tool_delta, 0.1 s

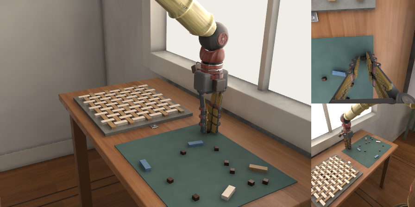R 161 446 914, 0 100 0, 88 0 48, 21. Camera 469, 0 38 93, 100 0 0

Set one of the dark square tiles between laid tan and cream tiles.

R500500499500500500489
